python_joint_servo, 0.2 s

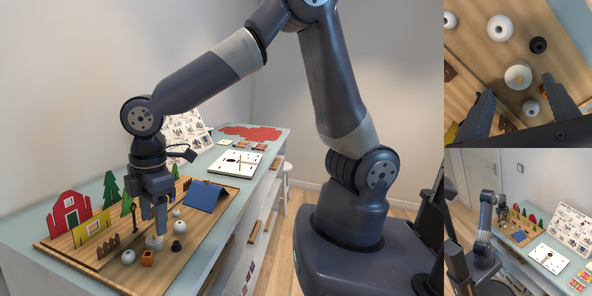R joints -24 36 86 0 58 -36, 479 189 69, 0 0 -100, -86 50 0, 55. Torso joints 490. Base. Camera 244 523 356, 25 -92 -30, -96 -27 3
arm.servo_j([-0.422, 0.630, 1.501, 0.001, 1.014, -0.622])
arm.gripper.move(0.055)
torso.move(0.490)
base.move(0.000, 0.000, 0.000)

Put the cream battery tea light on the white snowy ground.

arm.servo_j([-0.426, 0.666, 1.513, 0.001, 0.966, -0.618])
